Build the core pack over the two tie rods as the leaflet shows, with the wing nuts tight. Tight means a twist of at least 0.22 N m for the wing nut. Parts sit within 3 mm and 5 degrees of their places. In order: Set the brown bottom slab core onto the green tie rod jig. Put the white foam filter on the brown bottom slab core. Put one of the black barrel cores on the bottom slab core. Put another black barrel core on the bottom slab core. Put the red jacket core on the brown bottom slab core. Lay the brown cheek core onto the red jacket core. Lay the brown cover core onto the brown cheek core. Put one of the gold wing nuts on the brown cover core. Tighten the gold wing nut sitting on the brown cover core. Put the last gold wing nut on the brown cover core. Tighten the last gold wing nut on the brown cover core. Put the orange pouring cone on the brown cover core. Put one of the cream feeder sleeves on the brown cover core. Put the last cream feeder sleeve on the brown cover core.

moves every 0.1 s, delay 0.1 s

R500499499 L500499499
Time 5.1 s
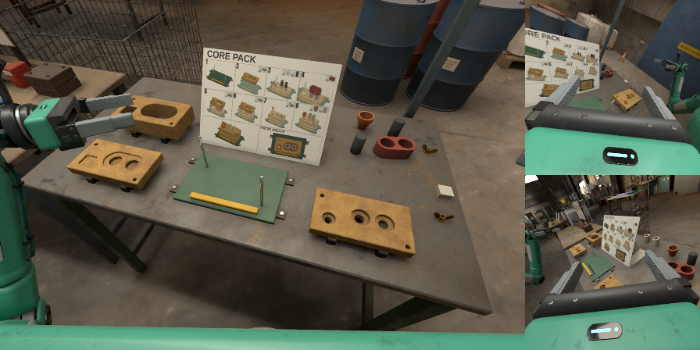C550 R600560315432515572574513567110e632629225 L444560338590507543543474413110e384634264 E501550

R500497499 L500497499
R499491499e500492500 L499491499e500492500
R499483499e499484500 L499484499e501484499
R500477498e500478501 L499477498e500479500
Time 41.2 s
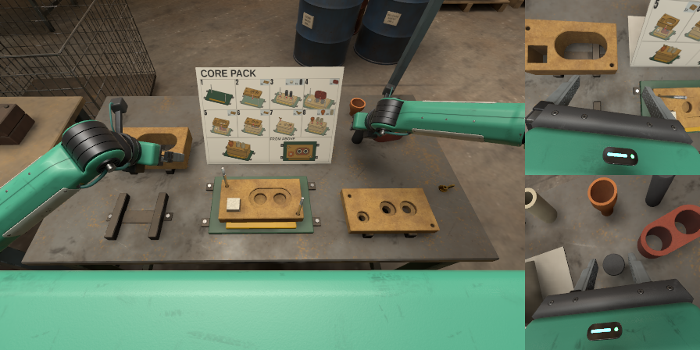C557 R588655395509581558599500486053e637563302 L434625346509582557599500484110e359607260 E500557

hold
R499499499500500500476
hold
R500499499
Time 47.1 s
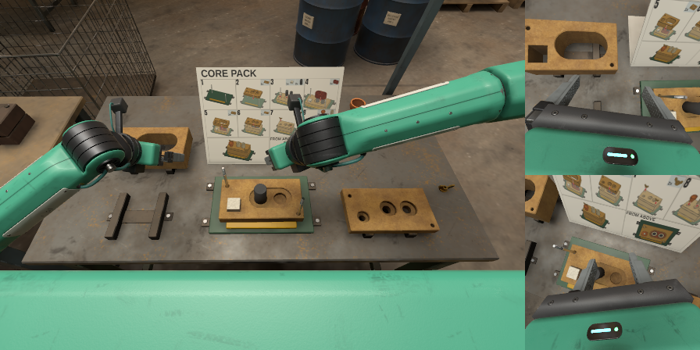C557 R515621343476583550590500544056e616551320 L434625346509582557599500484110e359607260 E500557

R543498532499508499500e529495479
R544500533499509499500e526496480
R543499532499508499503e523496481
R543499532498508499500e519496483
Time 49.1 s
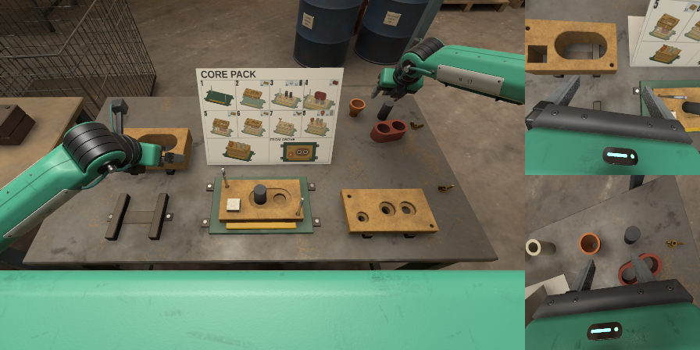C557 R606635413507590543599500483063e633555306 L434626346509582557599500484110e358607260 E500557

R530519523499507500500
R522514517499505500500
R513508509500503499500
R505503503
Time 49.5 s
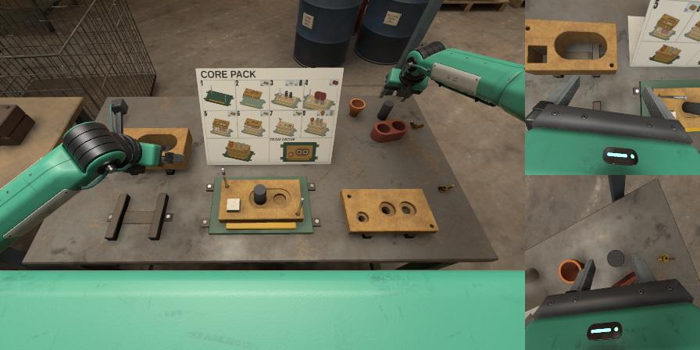C557 R620644423511591540596500473063e625563312 L434626346509582557599500484110e358607259 E500557

hold
hold
hold
R500512499500500500497
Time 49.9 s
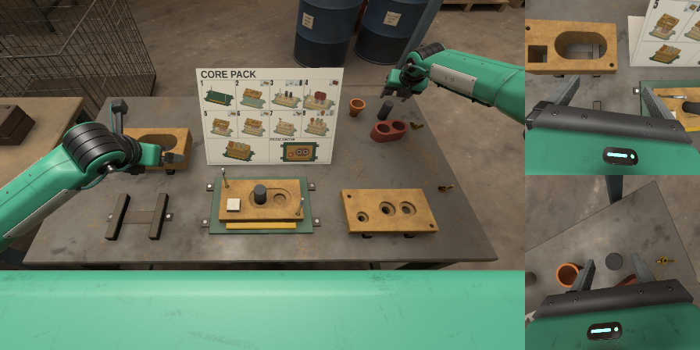C557 R621645424512591540596499473063e623564314 L434626346509582557599500484110e358607259 E500557

R499524500500500500490
R499526499
R499521499
R500511498
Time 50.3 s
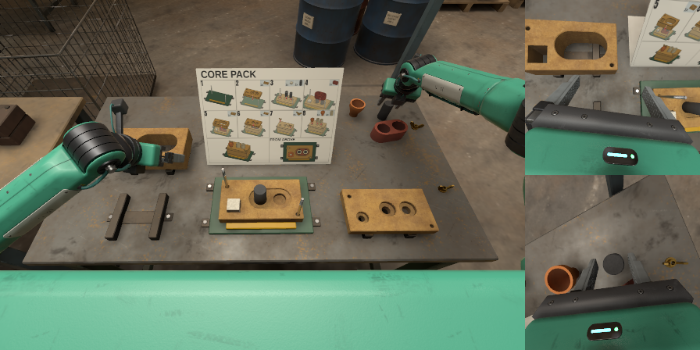C557 R621654424512591540596499473053e620569315 L434626346509582557599500484110e358607259 E500557

R499503498
hold
R499498499500500500477
hold
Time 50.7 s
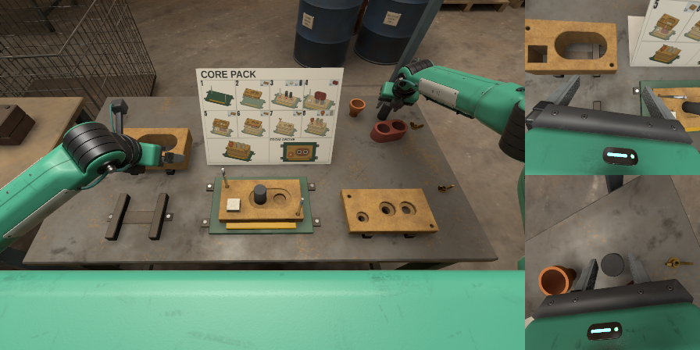C557 R620657424512591540596499473053e619572315 L434626346509582557599500484110e358607259 E500557

hold
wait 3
R500499498500500500490
hold
R500498498
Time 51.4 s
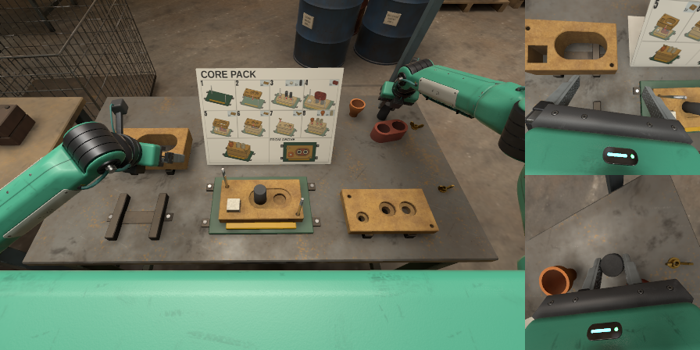C557 R620656424512591540596499473035e619571315 L434626346509582557599500484110e358607259 E500557

hold
hold
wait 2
R499487497
R496474493
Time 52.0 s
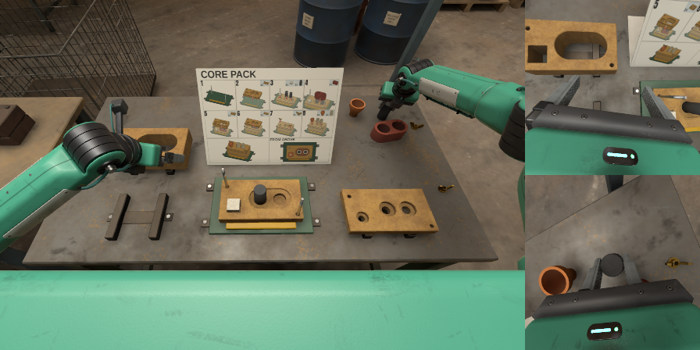C557 R620656424512591540596499473035e619571315 L434626346509582557599500484110e358607259 E500557

R489466483500498500500e521472488
R480466473500496500500
R473473465500496500500
R469483461500496501500
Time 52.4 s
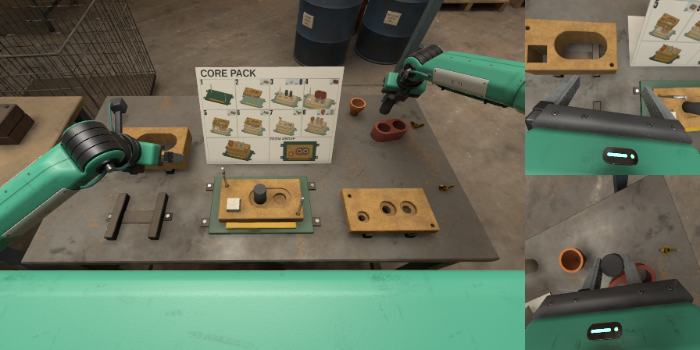C557 R614642416511590541597499476035e629559310 L434625346509582557599500484110e358607260 E500557

R466492459499495501500
R465498458499495500500
R465500458499495500500
R465499458500496500500
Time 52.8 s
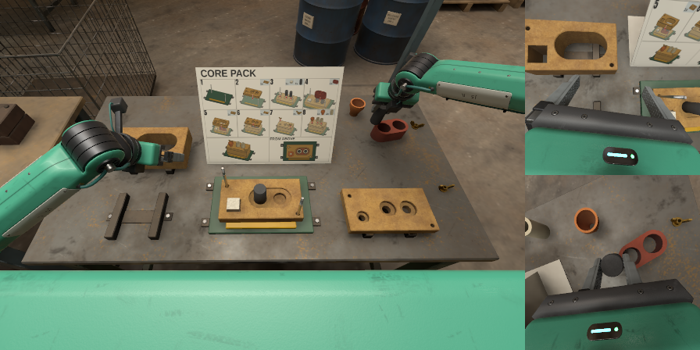C557 R599639399508591542599499483035e637554302 L434625346509582557599500484110e358607260 E500557

R464500457500496500500e505497494
R463500458499495500500e503498497
R462500460499495500500e500500500
R462500462500496500500e498501502
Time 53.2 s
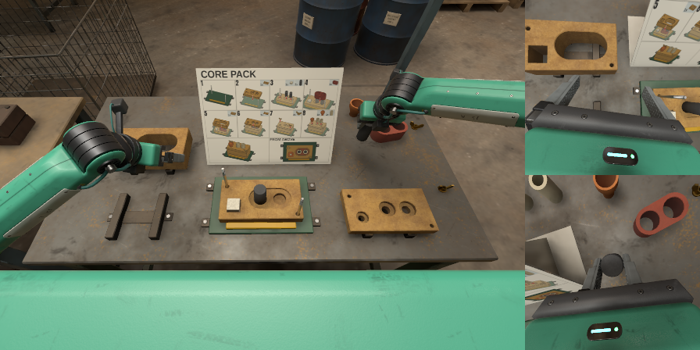C557 R583640381505591542599499490035e641553298 L434626346509582557599500484110e358607260 E500557

R461500463500496500500e495501506
R460499464499495500500e491502510
R459499465499495500500e489502513
R458500466500496501500e486504515
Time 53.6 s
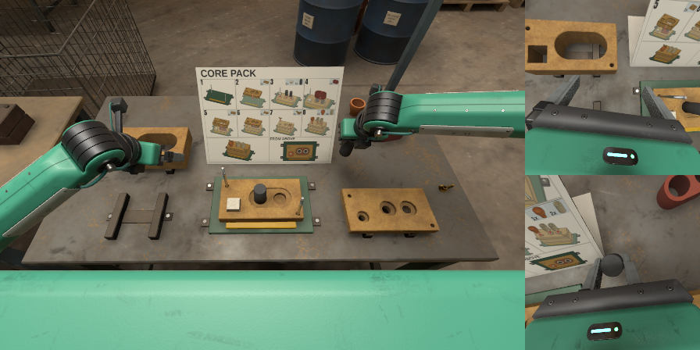C557 R565639365503591542600499497035e640553299 L434625346509582557599500484110e358607260 E500557

R456500467500496501500e481504519
R456499468500495500500
R457499469500495500500
R457499469500496500500
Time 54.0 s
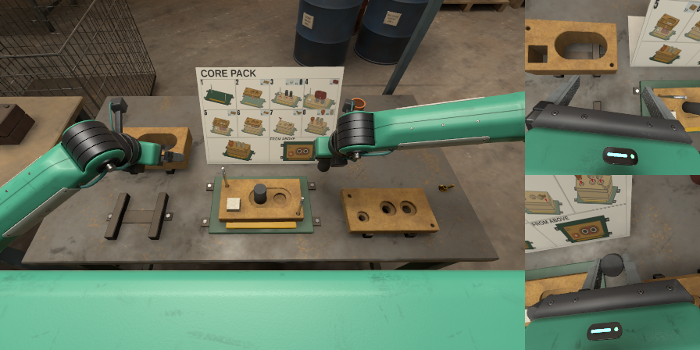C557 R546639351499591542600499503035e632555307 L434625346509582557599500484110e359607260 E500557

R456499469500496500500e466505526
R456499469499495500500
R457499470499495500500
R461501473500496500500
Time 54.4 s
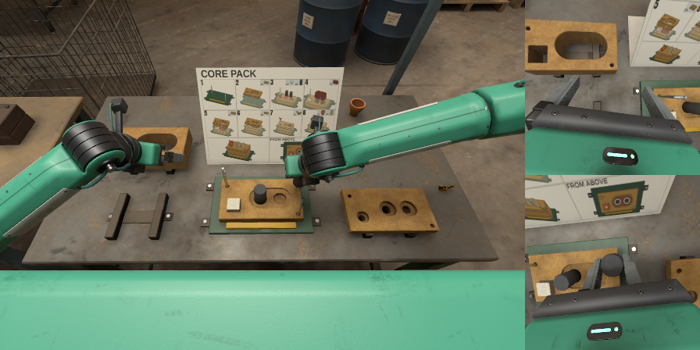C557 R526639338497591541599499510035e618558318 L434625346509582557599500484110e359607260 E500557

R471505480e470511515
R482509487500498500500e479510509
R493507494e491504504
hold
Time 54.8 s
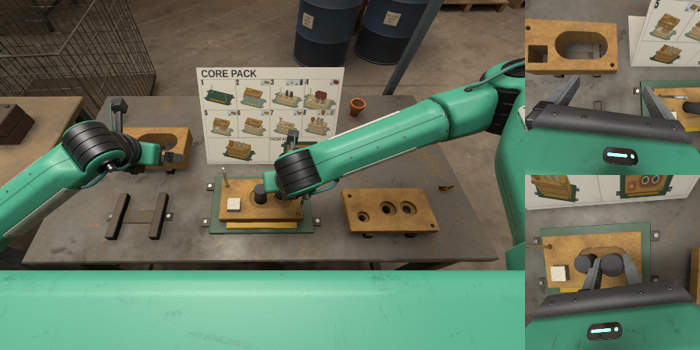C557 R515642331495591541599499514035e605563325 L434625346509582557599500484110e359607260 E500557

hold
hold
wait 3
R501499500
hold
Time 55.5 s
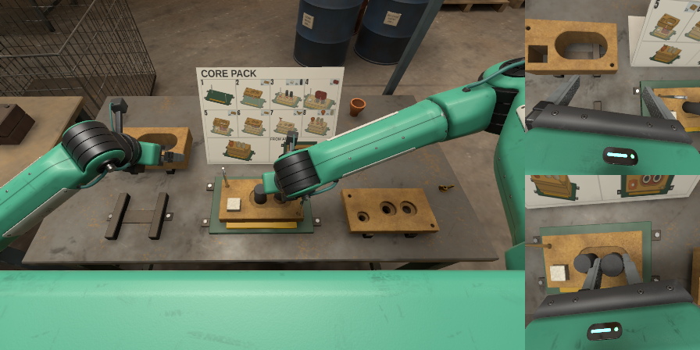C557 R515642331495591541599499514035e604563325 L434625346509582557599500484110e359607260 E500557

hold
hold
R500500499500500503500
R500501499500500505500
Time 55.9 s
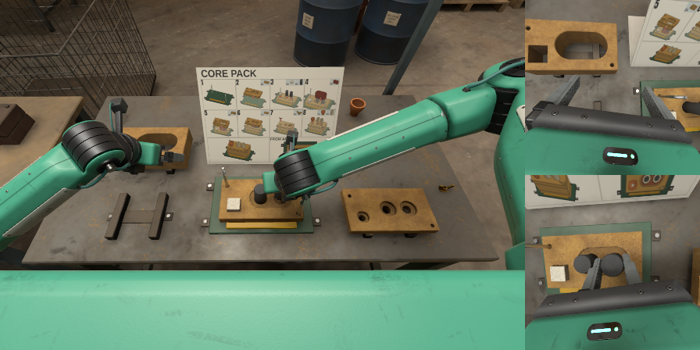C557 R515643331495591541599500514035e604563325 L434625346509582557599500484110e359607260 E500557

R500502498499500506500
R500502498499500507500
R500502499500500507500
R499502498500500507500
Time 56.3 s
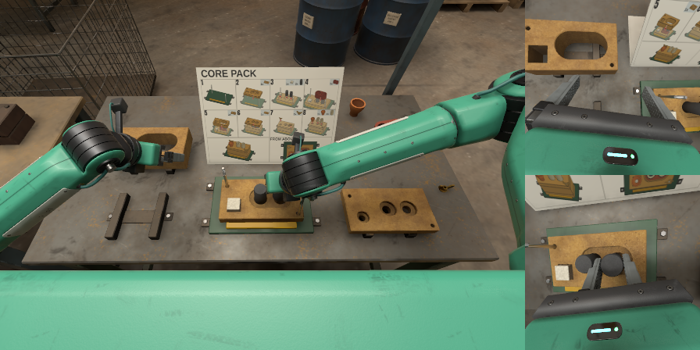C557 R514644331487591540599508514035e609566323 L434625346509582557599500484110e359607260 E500557

R499502498499500507500
R499503498499500506500
R500507499
R501511499500500502500
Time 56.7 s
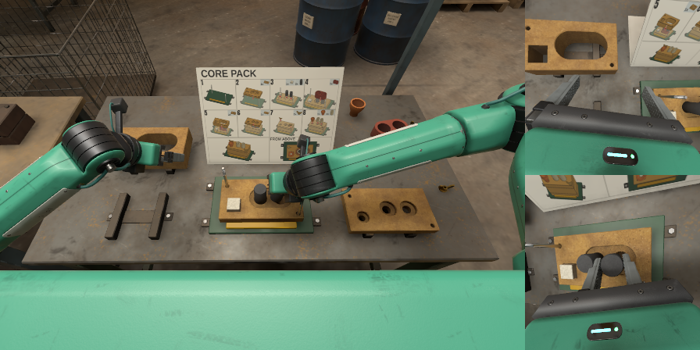C557 R514646331478589539597518514035e614569319 L434625346509582557599500484110e359607260 E500557

R500513499e499506499
R501513498e498505500
R500513498
hold
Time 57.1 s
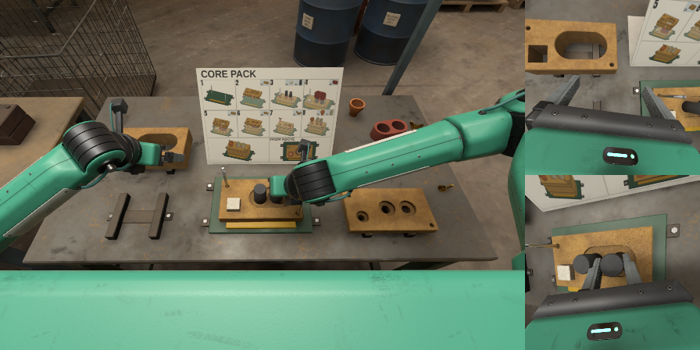C557 R514648332476588541597520514036e614571319 L434625346509582557599500484110e359607261 E500557

R500510499
R501509499
R501507499
R501503499
R501499499
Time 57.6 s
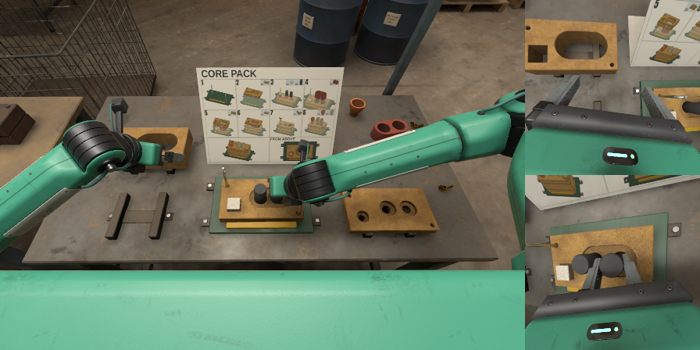C557 R514649331476589539597520514035e615571319 L434625346509582557599500484110e359607261 E500557

R501495499
R501491499500500499500
R500493498500500498500
R500497498499500498500
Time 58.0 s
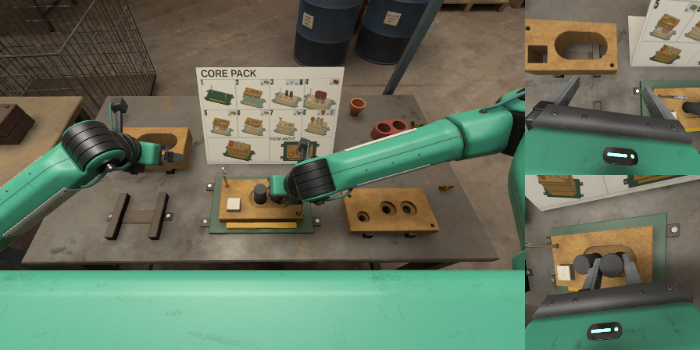C557 R514648331477589539597519514035e614570319 L434625346509582557599500484110e359607260 E500557

R500502499
R501506499500500499500
R501508499
R501508499
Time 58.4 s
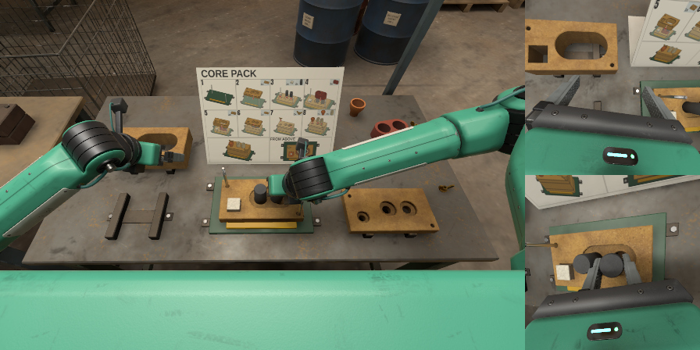C557 R514649331479590538598517514035e613571320 L434625346509582557599500484110e359607260 E500557

R501509499e499504500
R501512499e498503501
R501512499e498506500
Re500507499
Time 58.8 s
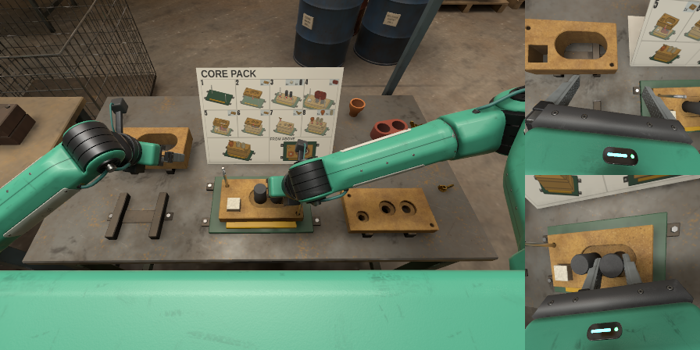C557 R513650331479590539598517514035e612571321 L434625346509582557599500484110e359607261 E500557

hold
hold
R501499499500500500500
hold
hold
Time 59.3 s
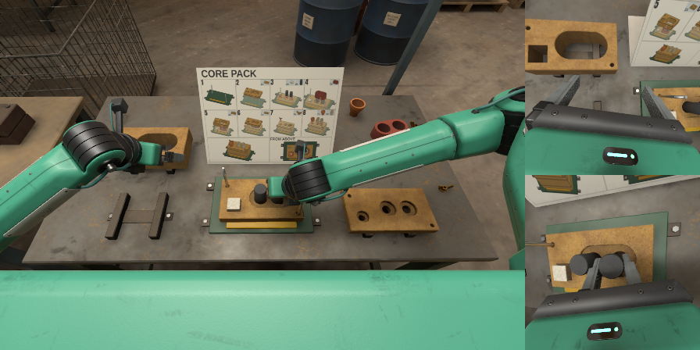C557 R513650331479590538598517514035e613571320 L434625346509582557599500484110e359607260 E500557

hold
R500500499500500500518
hold
hold
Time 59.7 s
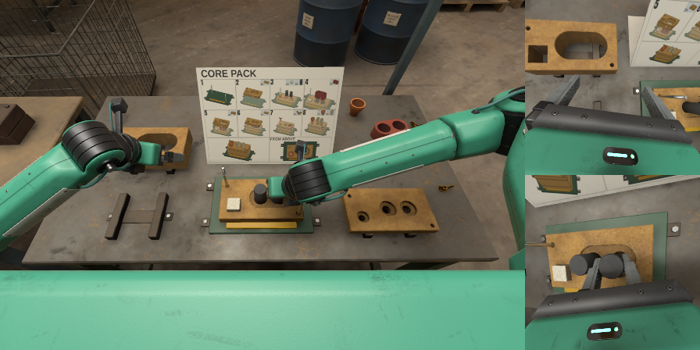C557 R513650331479590538598517514036e613571320 L434625346509582557599500484110e359607260 E500557

hold
R500499499
R501494498
R502487498500501500500
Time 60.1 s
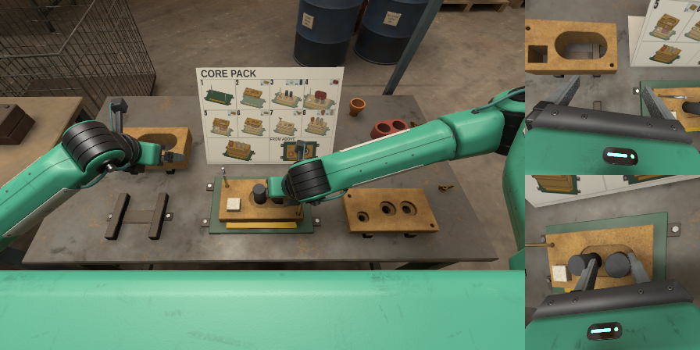C557 R513650331479590538598517514053e612571320 L434625346509582557599500484110e359607260 E500557

R507479502500503500500
R516474507500506500506e513481495
R529481513501510499500e521482490
R542495519501515498508e526491484
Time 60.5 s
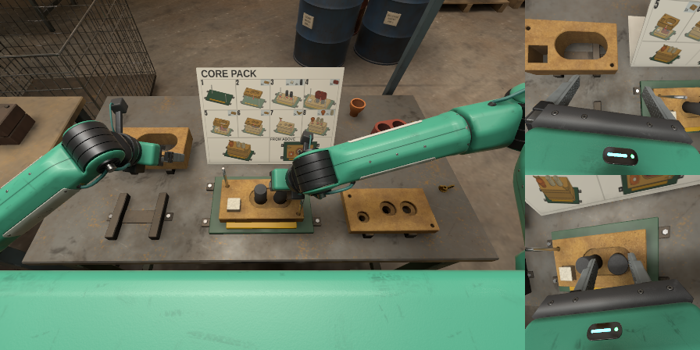C557 R517642332481590539598517509056e616566318 L434625346509582557599500484110e359607260 E500557

R549503522500517498500e529496480
R551504523500518498504e527498479
R549504523500518498500e525497480
R548504522499518498504e520497482
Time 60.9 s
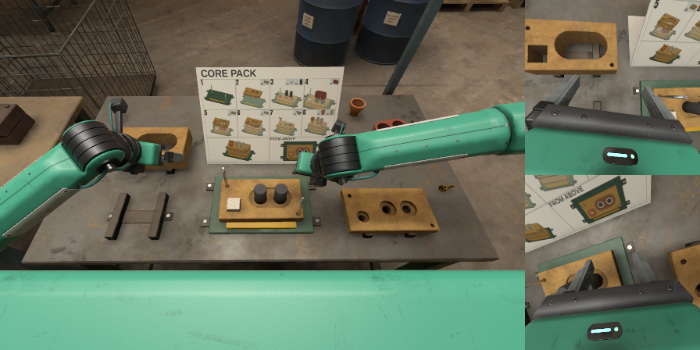C557 R537642342494590542598514485068e628563310 L434625346509582557599500484110e359607260 E500557

R549505523499518498500e518497483
R549504524499518498504e515497485
R547504525499518497500e511498489
R545504526500518497503e508498492
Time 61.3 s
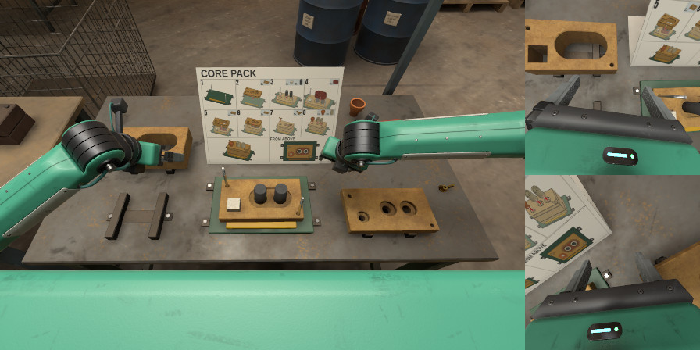C557 R559644352508591541590511458076e637561302 L434625346509582557599500484110e359607260 E500557

R545504528499518498500
R544504529499518498503
R542504529499518498500
R540503531499518498503e496499505
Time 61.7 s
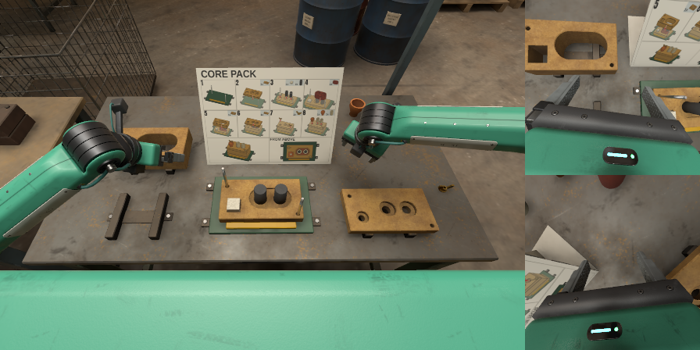C557 R579646365522591535576507435082e640562299 L434625346509582557599500484110e359607260 E500557

R539503532499518499500
R539503533499518499500
R538504533498517498500
R538503534498517498504
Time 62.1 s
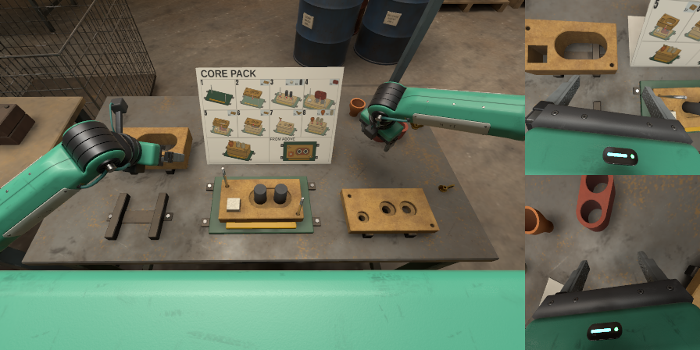C557 R594648378531591527558505418085e637562301 L434625346509582557599500484110e359607260 E500557

R537503534499518499500
R536503532499517499500
R529502526499514499500
R521501519500510499500
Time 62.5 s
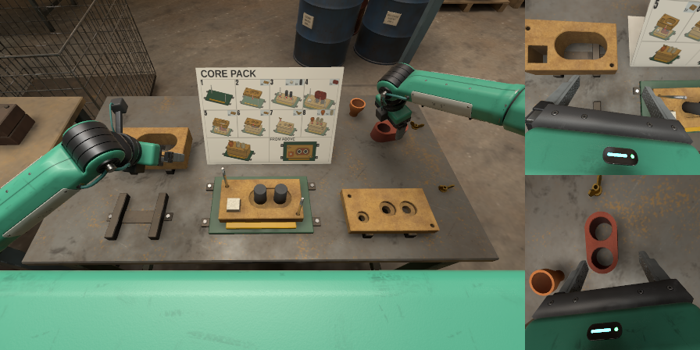C557 R613650394538591513531500405089e630565308 L434625346509582557599500484110e358607260 E500557

R512500510500506499500
R504499503
hold
hold
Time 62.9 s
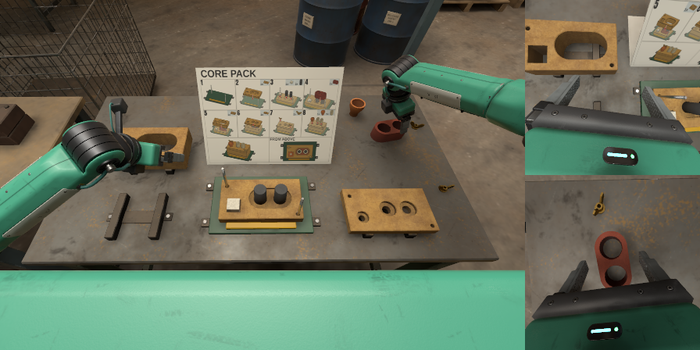C557 R620651400540591508520499402089e625567312 L434625346509582557599500484110e358607260 E500557

hold
hold
R499512499e493505504
R499525499500500500491e488511507
R499527499
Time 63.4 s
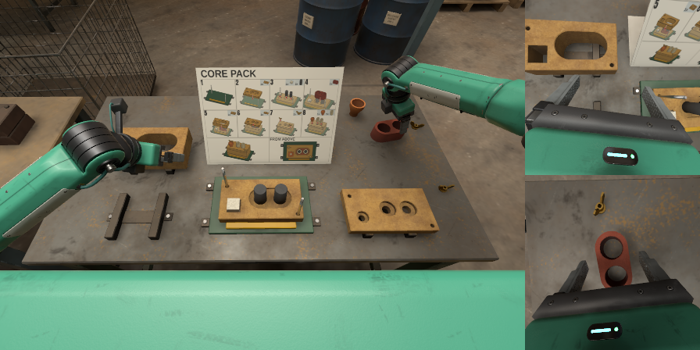C557 R619653400540591508521500402089e624568313 L434625346509582557599500484110e358607260 E500557

R500520499
R500511499
hold
hold
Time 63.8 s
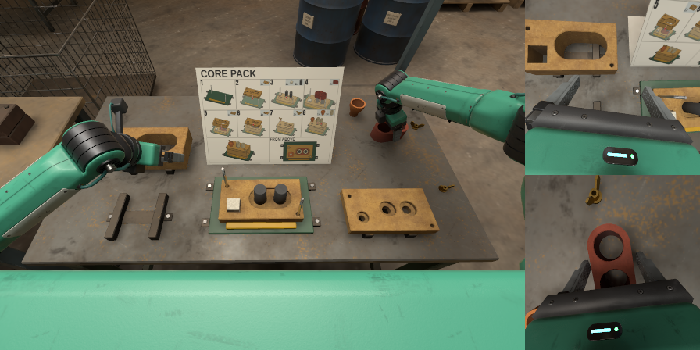C557 R619662400540591508521499402080e621573314 L434625346509582557599500484110e358607260 E500557

R500499498501500500475
hold
hold
R500499499
